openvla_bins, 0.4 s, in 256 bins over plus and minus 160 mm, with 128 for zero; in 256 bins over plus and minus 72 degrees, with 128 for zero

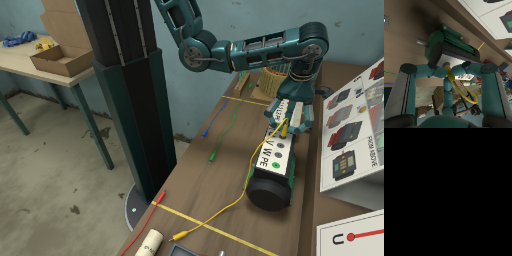R 262 9 619, -13 93 33, -43 25 -87, 13, tips 0 -11 132, 14 8 135, -14 8 135. Base. Camera 1355, -5 -76 -65

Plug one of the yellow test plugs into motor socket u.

127 129 126 146 150 131 26 128 126 129 128 128 128 128 128 128 128 128 128
